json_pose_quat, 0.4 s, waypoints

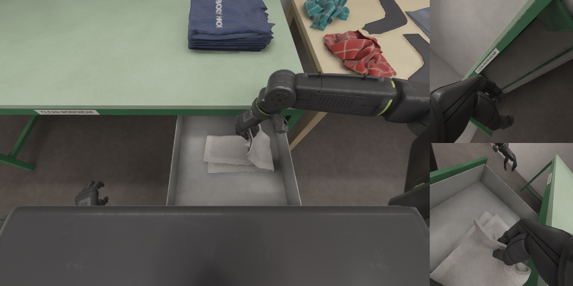R 389 -115 778, -2 -31 -95, 4 95 -31, 3, tips 13 31 104, 18 45 106, 3 49 104, -11 40 102, -23 71 92. L 231 396 655, 38 18 -90, -82 -38 -43, 35, tips 13 -16 104, 18 -63 105, 3 -63 105, -10 -63 102, -23 -65 92. Base. Head 0 63. Camera 114 0 1270, 45 0 -89, 0 -100 0
{"right": {"position": [0.389, -0.115, 0.778], "rotation": [0.005, -0.020, -0.987, 0.157], "gripper": 0.003, "thumb": [0.013, 0.031, 0.104], "index": [0.018, 0.045, 0.106], "middle": [0.003, 0.049, 0.104], "ring": [-0.011, 0.040, 0.102], "little": [-0.023, 0.071, 0.092]}, "left": {"position": [0.231, 0.396, 0.655], "rotation": [0.184, -0.823, 0.524, -0.116], "gripper": 0.035, "thumb": [0.013, -0.016, 0.104], "index": [0.018, -0.063, 0.105], "middle": [0.003, -0.063, 0.105], "ring": [-0.010, -0.063, 0.102], "little": [-0.023, -0.065, 0.092]}, "base": [0.000, 0.000, 0.000], "head": [0.000, 1.100]}

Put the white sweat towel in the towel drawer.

{"right": {"position": [0.390, -0.018, 0.699], "rotation": [0.007, -0.017, -0.955, 0.296], "gripper": 0.000, "thumb": [0.018, 0.068, 0.082], "index": [0.015, 0.020, 0.094], "middle": [0.004, 0.040, 0.100], "ring": [-0.010, 0.039, 0.102], "little": [-0.023, 0.072, 0.092]}, "left": {"rotation": [0.184, -0.823, 0.524, -0.117], "thumb": [0.012, -0.015, 0.104], "middle": [0.004, -0.064, 0.105]}, "head": [-0.002, 1.099]}
